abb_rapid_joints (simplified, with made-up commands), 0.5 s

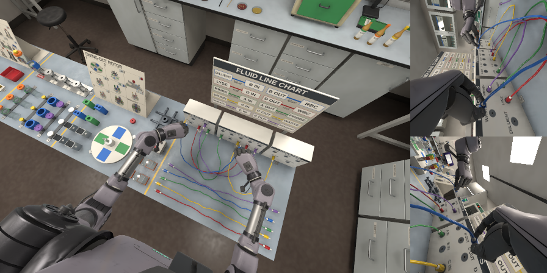R joints -9 -7 98 75 -45 -117, 484 -44 166, 76 29 -59, 18 77 61, 2, tips 16 35 124, 21 59 125, 5 45 63, -12 43 56, -28 40 51. L joints -12 21 106 70 -37 -108, 482 269 166, 78 3 -63, -23 94 -23, 1, tips 13 -35 124, 21 -57 126, 5 -45 63, -12 -43 55, -28 -40 51. Torso joints 778. Base. Camera 211 23 926, 33 15 -93, 42 -91 0
T_ROB_R: MoveAbsJ [-8.7,-7.4,98.2,75.1,-45.2,-117.1], v10, fine, tool0;
T_ROB_R: g_MoveTo 1.9;
T_ROB_R: Set_thumb [15.8,34.8,124.1];
T_ROB_R: Set_index [21.5,58.7,125.2];
T_ROB_R: Set_middle [5.0,44.8,62.8];
T_ROB_R: Set_ring [-11.8,42.8,55.6];
T_ROB_R: Set_little [-27.7,39.9,50.8];
T_ROB_L: MoveAbsJ [-12.5,20.8,105.6,70.2,-37.5,-107.7], v10, fine, tool0;
T_ROB_L: g_MoveTo 1.4;
T_ROB_L: Set_thumb [13.2,-34.8,124.4];
T_ROB_L: Set_index [21.3,-57.5,126.1];
T_ROB_L: Set_middle [5.0,-44.9,62.8];
T_ROB_L: Set_ring [-11.8,-42.9,55.4];
T_ROB_L: Set_little [-27.8,-40.3,50.9];
Set_torso [778.4];
Set_base [0.0,0.0,0.0];

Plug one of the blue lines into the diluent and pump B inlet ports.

T_ROB_R: MoveAbsJ [-8.7,-7.5,98.3,75.0,-45.2,-117.1], v40, fine, tool0;
T_ROB_R: g_MoveTo 0.2;
T_ROB_R: Set_thumb [17.7,46.8,120.1];
T_ROB_R: Set_index [20.4,47.2,120.9];
T_ROB_R: Set_middle [5.0,44.3,63.1];
T_ROB_R: Set_ring [-11.6,42.3,55.8];
T_ROB_R: Set_little [-27.3,39.2,51.5];
T_ROB_L: MoveAbsJ [-12.4,20.9,105.6,70.3,-37.5,-107.7], v40, fine, tool0;
T_ROB_L: g_MoveTo 0.5;
T_ROB_L: Set_thumb [16.9,-49.2,119.7];
T_ROB_L: Set_index [20.2,-42.9,120.5];
T_ROB_L: Set_middle [5.0,-44.7,62.9];
T_ROB_L: Set_ring [-11.8,-42.8,56.0];
T_ROB_L: Set_little [-27.5,-40.2,50.7];
Set_base [0.4,15.8,0.0];
